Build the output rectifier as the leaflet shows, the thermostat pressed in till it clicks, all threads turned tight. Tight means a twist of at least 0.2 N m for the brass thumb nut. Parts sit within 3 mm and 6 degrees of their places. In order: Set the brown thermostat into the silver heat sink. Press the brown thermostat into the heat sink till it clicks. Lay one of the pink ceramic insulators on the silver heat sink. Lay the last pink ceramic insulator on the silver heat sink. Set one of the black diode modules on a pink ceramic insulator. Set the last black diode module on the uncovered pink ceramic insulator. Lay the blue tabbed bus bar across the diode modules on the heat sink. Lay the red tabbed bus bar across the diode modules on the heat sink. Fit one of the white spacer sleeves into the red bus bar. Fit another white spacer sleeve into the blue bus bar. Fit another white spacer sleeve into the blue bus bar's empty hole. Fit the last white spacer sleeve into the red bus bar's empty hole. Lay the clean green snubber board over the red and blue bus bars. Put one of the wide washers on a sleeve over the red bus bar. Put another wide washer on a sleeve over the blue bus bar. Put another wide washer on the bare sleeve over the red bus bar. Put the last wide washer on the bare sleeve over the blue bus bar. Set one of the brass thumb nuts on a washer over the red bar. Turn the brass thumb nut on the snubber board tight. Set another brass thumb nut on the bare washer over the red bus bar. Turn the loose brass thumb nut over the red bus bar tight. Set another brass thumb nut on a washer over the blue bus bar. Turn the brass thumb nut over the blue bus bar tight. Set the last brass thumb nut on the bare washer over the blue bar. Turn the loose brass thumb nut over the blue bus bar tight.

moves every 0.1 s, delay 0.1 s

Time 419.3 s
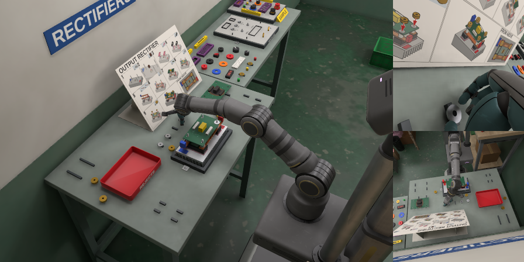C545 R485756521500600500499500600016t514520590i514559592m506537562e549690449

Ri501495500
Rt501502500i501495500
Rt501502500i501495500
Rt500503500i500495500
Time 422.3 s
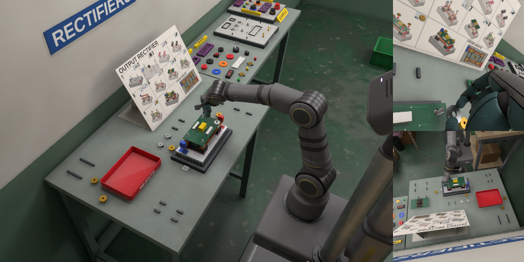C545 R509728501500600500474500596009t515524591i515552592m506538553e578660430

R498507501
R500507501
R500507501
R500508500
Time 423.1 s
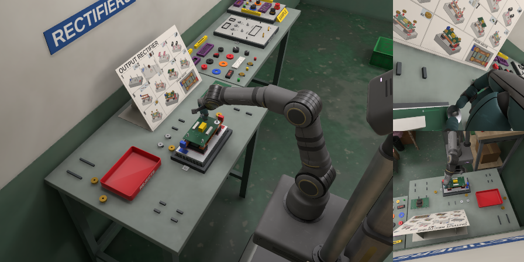C545 R507733502499600500474500596009t514524591i515552592m506538553e576661432

hold
R500500501
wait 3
Rt500503499i501496499
Rt500500499i500499500
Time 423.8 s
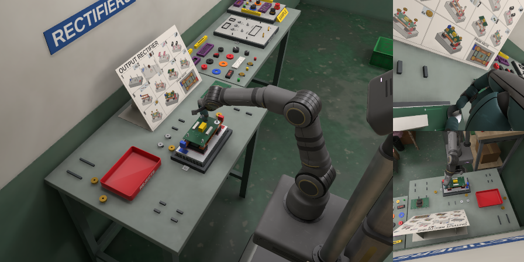C545 R507734502500600500474500596009t514524591i515552592m506538553e576661432

Rt500499500i500501500
Rt500498500i500502500
Rt500497500i500503499
Rt499493501i499508500m500499504
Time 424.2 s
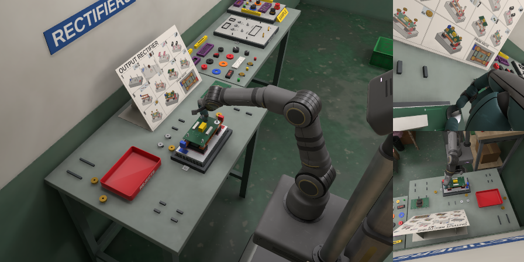C545 R507734502500600500474500596011t514522591i515553592m506538553e576661432

Rt500495500i499508500m500498506
Rt499497500m500499507
Rm500500505
Rm500500504
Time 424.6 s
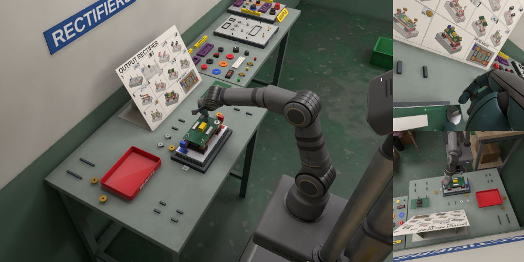C545 R507734502500600500474500596019t514517591i514561592m506536559e576661432

R499492500
R497478500
R485475498500503500500
R464488494500507500500e478512511
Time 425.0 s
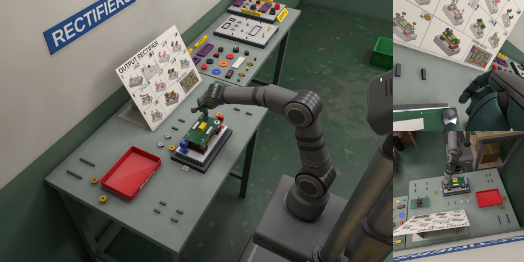C545 R506730502500600500474499596019t513517591i514562592m506536562e576661431

R445508491499511499500
R435524490500513500500
R436535490500513500500
R440543490500512500500m500500501
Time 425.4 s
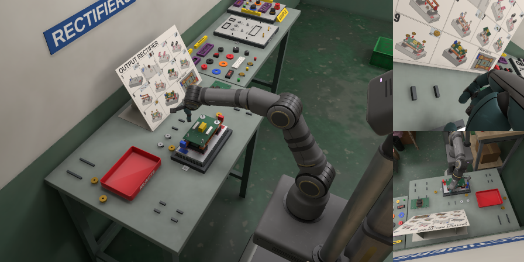C545 R488732499500600500486500599019t513517591i514562592m506536562e565668436

R452547492500510500500
R466547494500508501500
R481537497
R491521499501502501500
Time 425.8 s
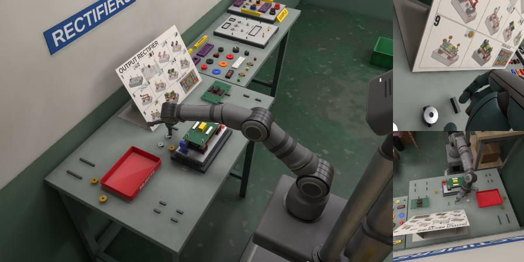C545 R473748496501600499498501600019t513517591i514562592m506536563e548684439

hold
hold
hold
R499504501
R499508501
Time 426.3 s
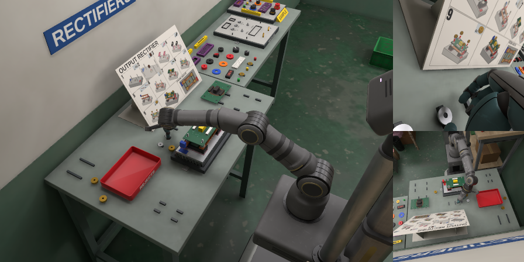C545 R471751496500600500499500600019t513517591i514562592m506536563e545688439

R499512501
R499511501
R500508501
hold
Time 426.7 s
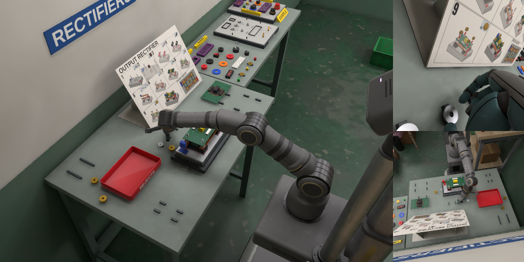C545 R471754496500600500499500600019t513517591i514562592m506536563e544689440

hold
R500500500
hold
Rt501503500i500497500
Rt501505500i500495500
Ri501495500
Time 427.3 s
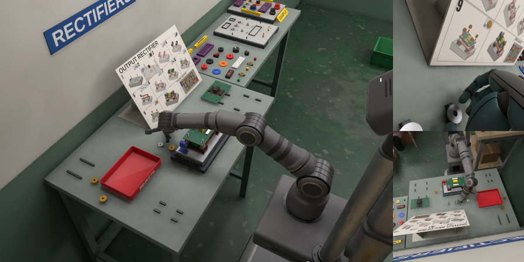C545 R471756496500600500499500600019t513518591i514561592m506536563e544690440

Ri501495500
Rt500502500i501495500
Ri500495500
Rt500502500i500495500
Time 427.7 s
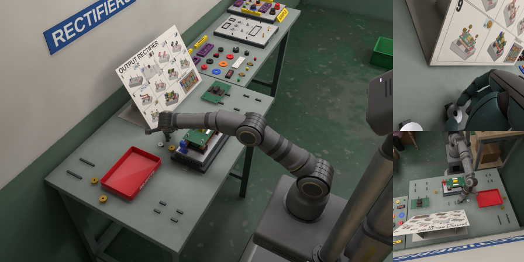C545 R471756496500600500499500600011t514522591i515555592m506536563e544690440

Rt500503500i500495500
Rt500501500i500499500
Rt500502498i500498498m500500499
Rt501504497i501495497m500500498
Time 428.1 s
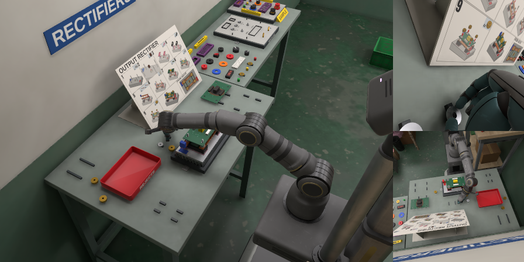C545 R471756496500600500499500600008t514523592i515552593m506536563e544690440

Rt501505497i501494497m500500497
R501499501t501506497i502492496
R501496501m500500497
R501490500500501500500m500500497
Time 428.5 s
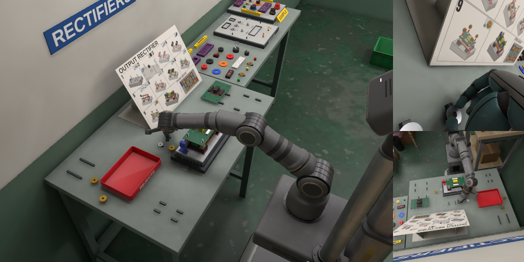C545 R471756496500600500499500600008t515524591i515552592m506536560e544690440

R503474498500504500500
R508458493500508500500m500500497
R520444484499514500500
R533439473499521500500
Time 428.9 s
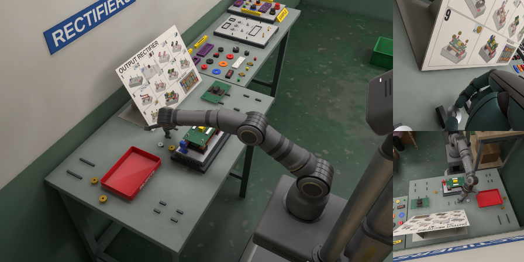C545 R471751496500600500501500600008t515524591i516552592m506536557e545688439

R546445461499527500500m500500498
R555455453500532500500
R561468448500535499500
R563479447500536499500m500501499
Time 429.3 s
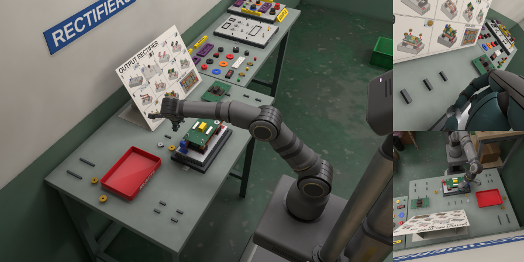C545 R485730484499600500530501595008t515524591i516552592m506536554e553674431

R558494452499533499500
R549505460499528499500
R531508475499519499500
R516506488
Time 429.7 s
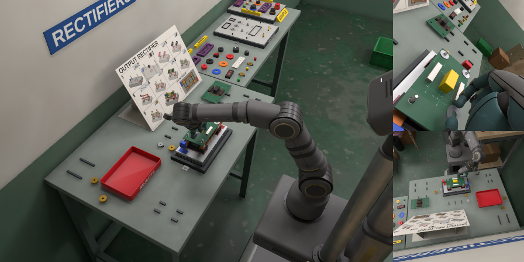C545 R504726467498600500564501577008t515524591i516552592m506537553e564665424

hold
hold
R500500500500500499500
hold
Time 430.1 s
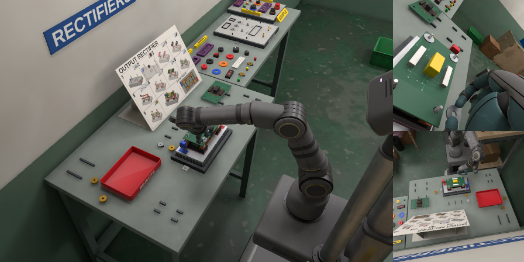C545 R508727464499600500571501571008t515524591i516552592m506537553e566664423

hold
R497501507
R495503513
R495505513
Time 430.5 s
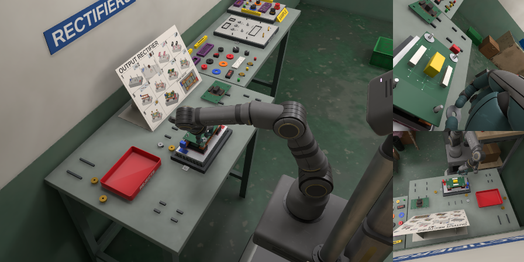C545 R508727464500600500570500571008t515524591i516552592m506537553e565664423

R497507508
R499507503
R500507501
R501507500
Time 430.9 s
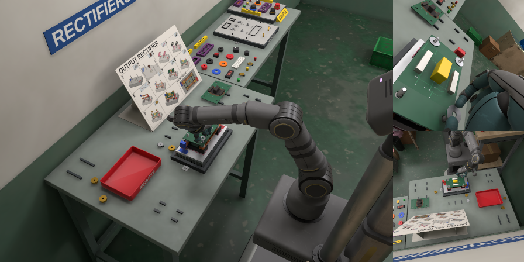C545 R506730467500600500570500571008t515524591i516552592m506537553e563666424

R501507500
R500508500
R500508501
R500506501
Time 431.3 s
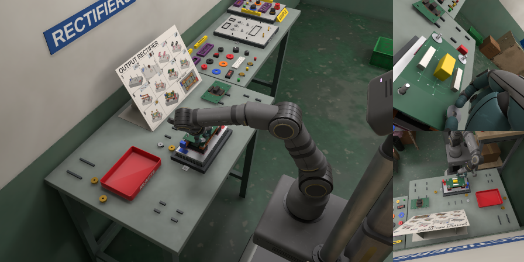C545 R507732467500600500570500571008t515524591i516552592m506537553e563666424

hold
hold
hold
Rt500505498i500494497m500500499
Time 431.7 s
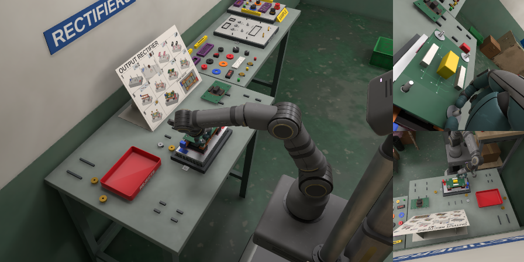C545 R506734467500600500570500571008t515524591i516552592m506537553e562666424

Rt500502499i500498499m500500499
Rt500499500i500501500m500500501
Rt500498500m500500501
Rt500497500i500502500
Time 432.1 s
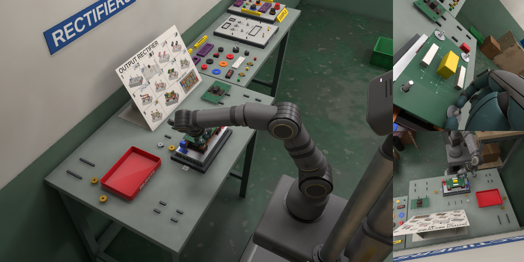C545 R507734467500600500570500571009t515524591i515552592m506537553e562666424

Rt499495500i499507500m500500502
Rt499494500i499509500m500500505
Rt499496500i499507500m500499506
Rm500499506
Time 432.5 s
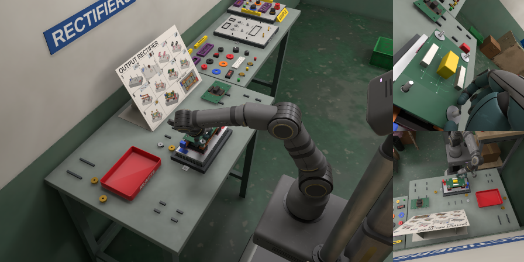C545 R506734467500600500570500571018t514518591i515559592m506537557e562666424

Ri499501499
R498497501500499500500m500500503
R490484504500494500500
R478473509500488500500e495504506
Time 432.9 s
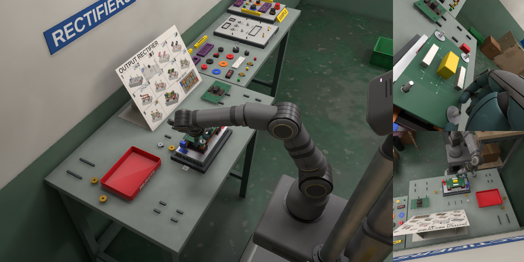C545 R506733467500600500570500571019t514517591i514561591m506536562e562666424

R458477517500478500500
R441492524500470500500
R430512528500464500500
R428526528500463500500
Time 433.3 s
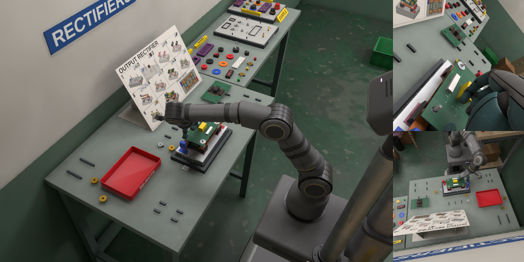C545 R495727472500600500554500584020t514517591i514561591m506536562e557670427

R433540526500465501500
R441549523500469501500
R457553517501475501500
R472549511501482501500
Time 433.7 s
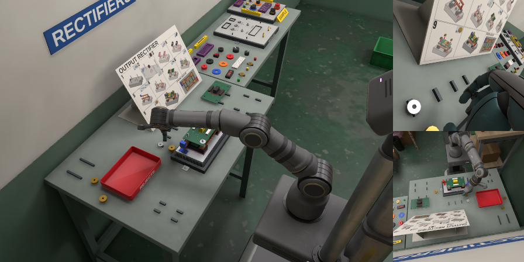C545 R469740482501600499512501599020t514517591i514561591m506536562e545684432

R486534506
R494517503500495501500
R499505501
hold
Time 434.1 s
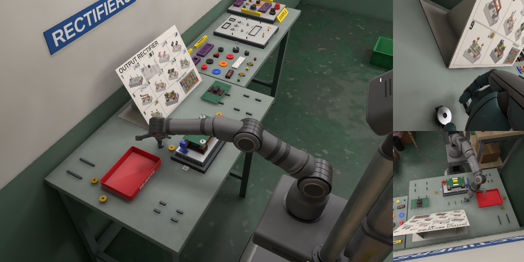C545 R464751484501600500499500600020t514517591i514561591m506536562e541691435

R500500500500500501500
hold
hold
R500504501
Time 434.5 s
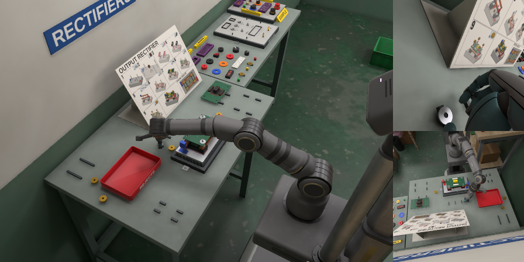C545 R464751484500600500499500600020t514517591i514561591m506536562e541691435

R499508502
R499512502
R499512501
R500508501
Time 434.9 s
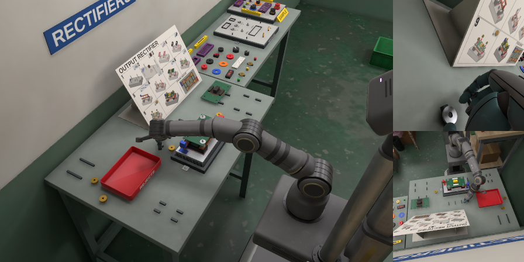C545 R464754484500600500499500600020t514517591i514561591m506536562e541692435

hold
hold
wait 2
Rt500506499i500495500
hold
